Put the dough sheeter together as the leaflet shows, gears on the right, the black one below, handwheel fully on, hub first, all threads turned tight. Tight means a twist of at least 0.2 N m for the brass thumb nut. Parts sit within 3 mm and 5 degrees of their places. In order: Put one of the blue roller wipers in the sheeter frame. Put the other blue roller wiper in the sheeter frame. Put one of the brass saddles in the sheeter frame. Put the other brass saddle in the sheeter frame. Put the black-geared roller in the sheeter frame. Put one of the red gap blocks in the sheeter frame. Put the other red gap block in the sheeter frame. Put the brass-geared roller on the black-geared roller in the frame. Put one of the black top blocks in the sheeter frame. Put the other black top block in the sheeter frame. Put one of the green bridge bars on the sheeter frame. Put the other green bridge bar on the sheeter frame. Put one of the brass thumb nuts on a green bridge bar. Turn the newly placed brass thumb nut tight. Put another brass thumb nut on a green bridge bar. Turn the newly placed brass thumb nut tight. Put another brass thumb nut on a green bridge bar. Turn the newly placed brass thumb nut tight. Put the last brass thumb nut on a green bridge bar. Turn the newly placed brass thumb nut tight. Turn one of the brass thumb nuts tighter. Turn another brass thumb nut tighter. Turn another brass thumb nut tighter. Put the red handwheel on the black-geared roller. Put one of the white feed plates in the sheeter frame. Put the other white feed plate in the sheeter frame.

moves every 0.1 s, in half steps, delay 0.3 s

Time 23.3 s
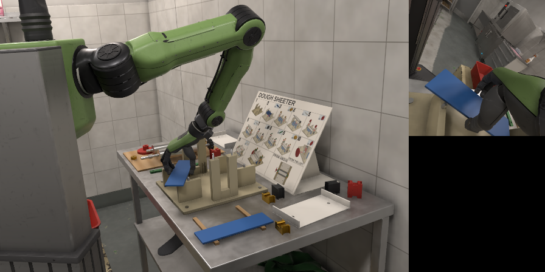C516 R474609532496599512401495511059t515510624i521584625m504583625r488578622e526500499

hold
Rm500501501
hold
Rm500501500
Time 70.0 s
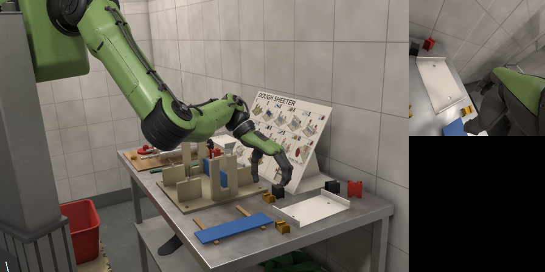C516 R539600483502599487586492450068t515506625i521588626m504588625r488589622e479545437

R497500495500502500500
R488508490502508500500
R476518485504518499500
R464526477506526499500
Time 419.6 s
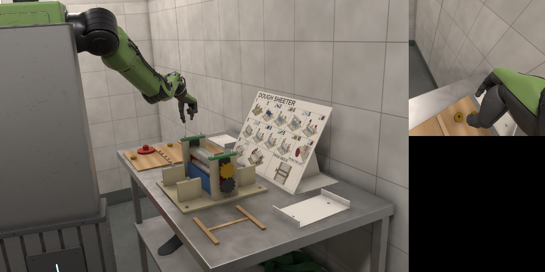C516 R475601673500600501558500582026t515519624i516575625m507543575r490540566e455549578

R501538496e500540500
R501528496e500540502
R501514496e500526502
hold
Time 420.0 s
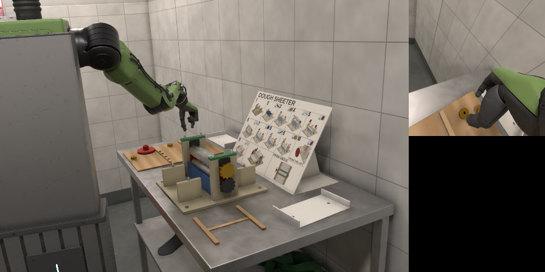C516 R475612673500600501558500582026t515519624i516575625m507543575r490540566e455561578

hold
R501500496
hold
hold
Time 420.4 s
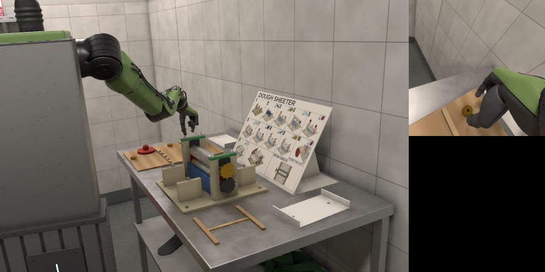C516 R475615673500600501558500582026t515519624i516575625m507543575r490540566e455565578

R503502495
R505502495
R505502495498500500500
hold
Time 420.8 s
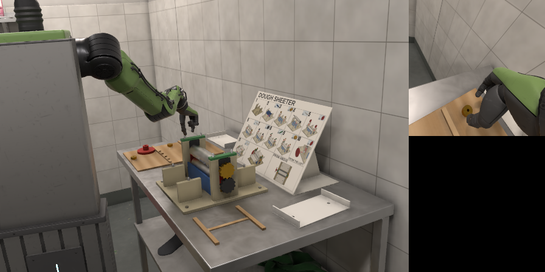C516 R475615673500600501558500582026t515519624i516575625m507543575r490540566e455565578

R502498498500498500500
hold
hold
R501500496
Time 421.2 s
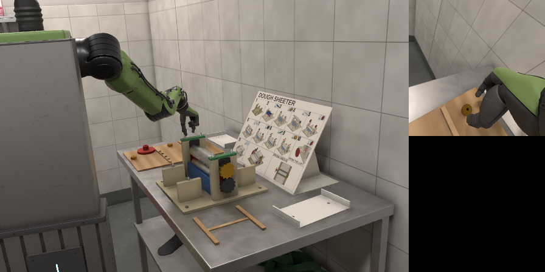C516 R476616673500600500558500582026t515519624i516575625m507543575r490540566e455564578

R501510496e500512500
R501526496e500528500
R502538498e500538500
R502540498e500540502
R502532498e500534500
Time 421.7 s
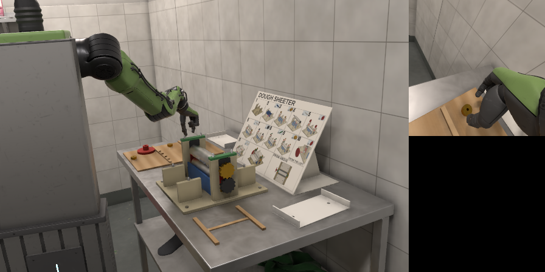C516 R476617673500600500557500582026t515519624i516575625m507543575r490540566e455565578

R501514496e500520500
hold
Ri499500500
hold
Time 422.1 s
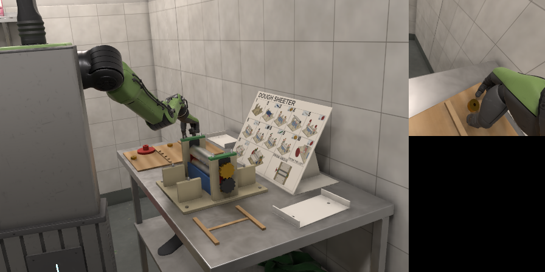C516 R476626673500600500557500582026t515519624i516575625m507543575r490540566e455574578

hold
R502500498t500507500i500493500
Rt500512500i501488500
Rt500502500i501497500
Rt501507499i501493499m500500498r500500499
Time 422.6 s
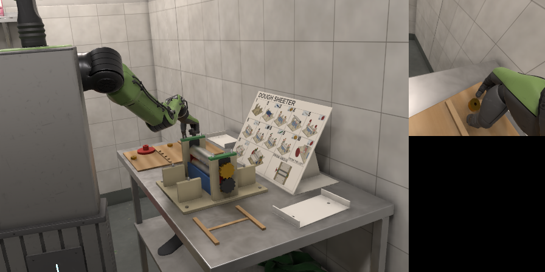C516 R476625673500600500557500582026t515519624i515575625m507543575r490540566e455574578

Rt500503500i500496500m499500500r500500501
Rt500503500r500500501
Rt499500500i500499500m500500501
Rt500506498i500494498m500500498r500500498
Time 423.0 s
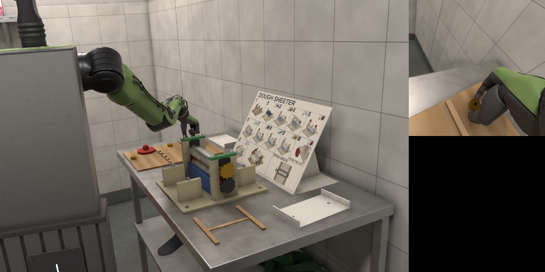C516 R476625673500600500557500582012t515527624i516566625m507543574r490540566e455574578

Rt501512496i501489496m500500497r500500497
Rt502513496i502488496m500500497r500500497
Rt502514496i502488496m500500497r500500497
Rm500500497r500500497
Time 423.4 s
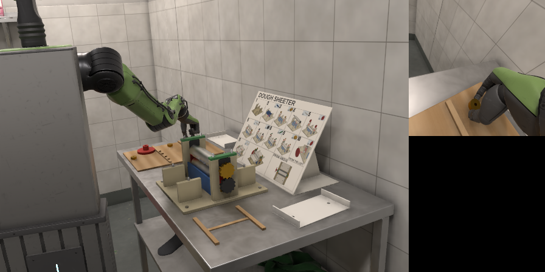C516 R476625673500600500557500582011t515528624i516564625m506543574r490540566e455574578

Rt501513497m500500497r500500497
Rm500500497r500500497
hold
R501496496m500500497r500501497
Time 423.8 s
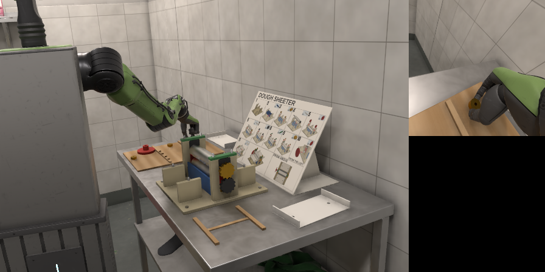C516 R476625673500600500557500582009t515529624i516563625m506543570r490540562e455574578

R501486496e500488500
R501472496m500500497r500501498e500470500
R502456498e500458502
R501446496m500501498r500501499e500456502
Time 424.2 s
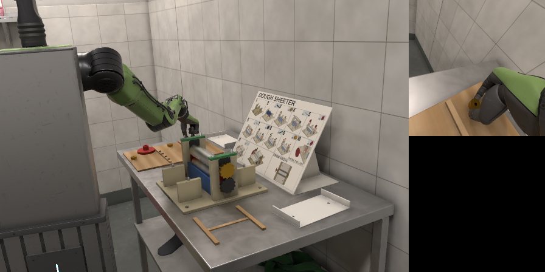C516 R476625673500600500557500582009t515529624i516563625m506543566r490541558e455573578

R501446496e502456500
R503450495e502456500
R503456495e500456500
R503456497e500456502
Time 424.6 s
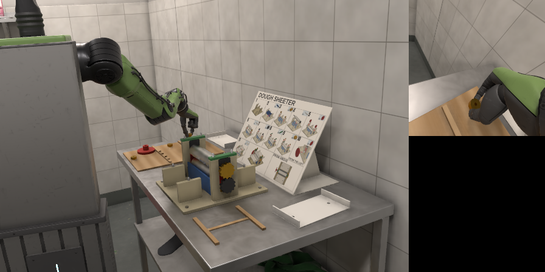C516 R475617673500600500557500582009t515529624i516563625m506544563r490542557e455566578

R501458496e500458502
R501462496e498458500
R501474496e498462500
hold
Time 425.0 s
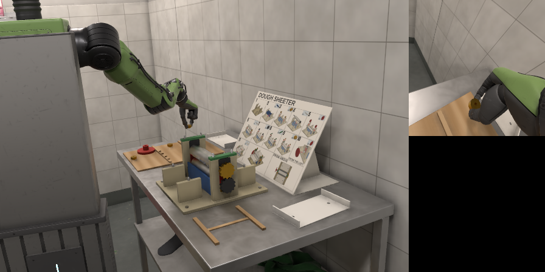C516 R476605673501600500557500582010t515529624i516563625m506544563r490542556e455554578

hold
hold
R502496498
hold
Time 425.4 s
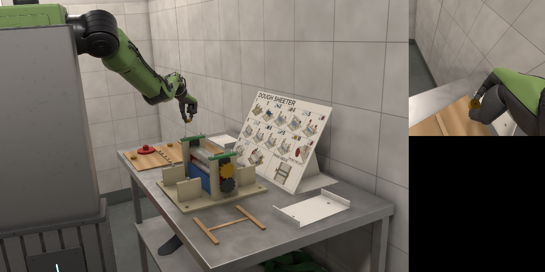C516 R476601672500600500557500582010t515529624i516563625m506544563r490542556e455550578

R503496493502500500500
R505500487505500497500
R507504476511498494500
R508504461517496492500
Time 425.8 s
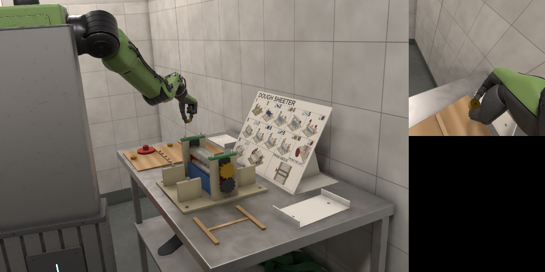C516 R476601673500600500557500582010t515529624i516563625m506544563r490542556e455550578

R507504447521494492500
R505500436521492492500
R507496427521490492500
R505490419521488492500
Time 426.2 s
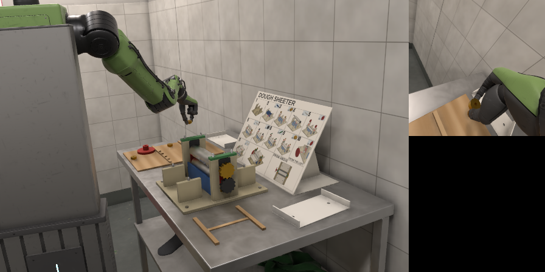C516 R477602668504600508556491582010t515529624i516563625m506544563r490542556e459557569

R504484411521486493500
R500476406520482496500
R497470409516480497500
R489470421510480500500
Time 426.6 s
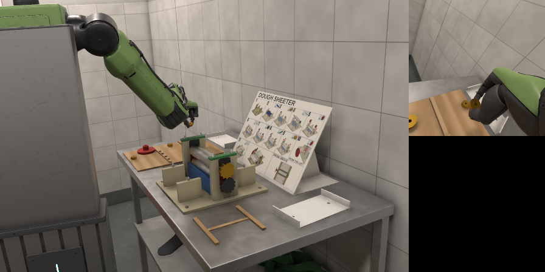C516 R479600651510596526547472584010t515529624i516563625m506544563r490542556e477564541

R484474434504482501500
R483482450500486502500
R486488464500490502500
R492496479500494500500
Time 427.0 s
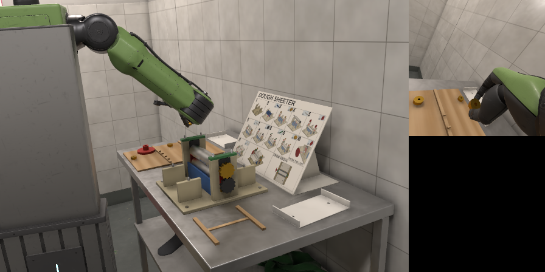C516 R478594635508593536535463586010t515529624i516563625m506544563r490542556e493554527

R498500490500498500500
R501502494
hold
hold
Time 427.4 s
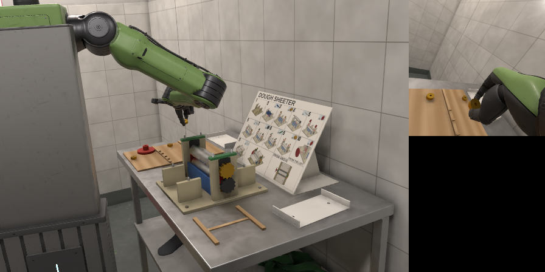C516 R474591628504593537528463589010t515529624i516563625m506544563r490542556e501544523

hold
hold
R501502496
hold
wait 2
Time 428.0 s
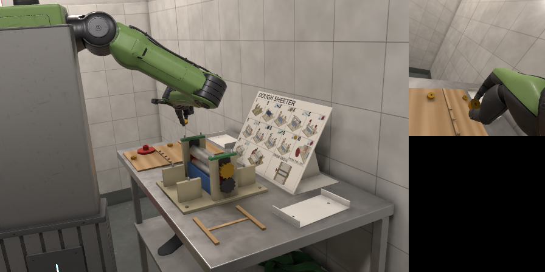C516 R474591628504593537528464589010t515529624i516563625m506544563r490542556e501544523

B500500496
B500500484
B500500469
R505500493 B500500454
B500500443
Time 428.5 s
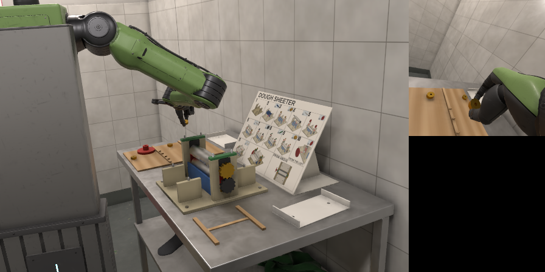C516 R477592627505593537530464588010t515529624i516563625m506544563r490542556e502544521

Rt502513497m500501500r500501499 B500500435
B500500430
B500500429
B500500432
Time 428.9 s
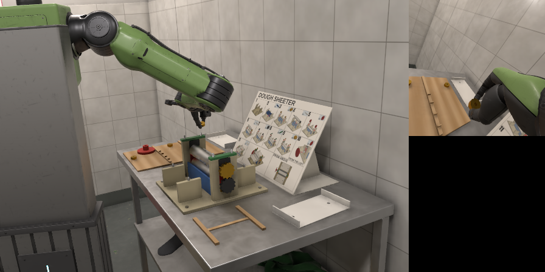C516 R499592610510593535544464582010t515529624i516563625m506545563r490543556e506543502

B500500438
B500500447
B500500459
B500500473
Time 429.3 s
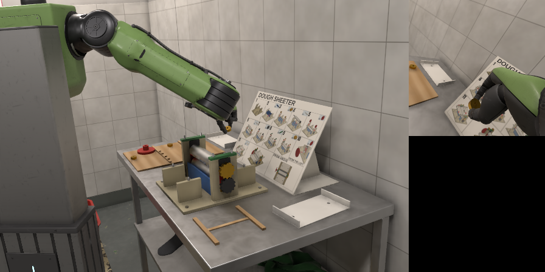C516 R522592586517593532560464571010t515529624i516563625m506545563r490543555e506543479

R498500498 B500500488
R496500501
hold
hold
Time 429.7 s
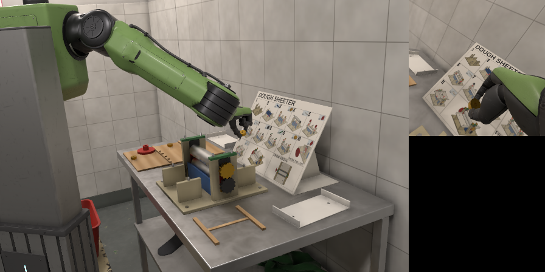C516 R530592574520593531566464566010t515529624i516563625m506545563r490543555e505543469

R499500494
hold
hold
hold
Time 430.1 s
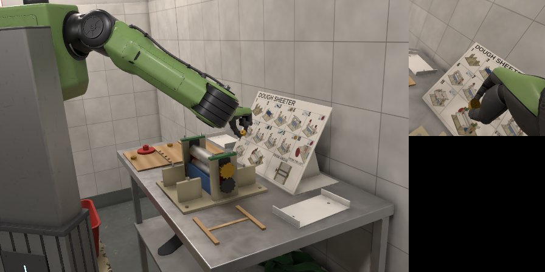C516 R530592574520593531566464566010t515529624i516563625m506545563r490543555e505544469

R499498496
R499492496e498494500
R499486496e498490500
R497490497e494492501
hold
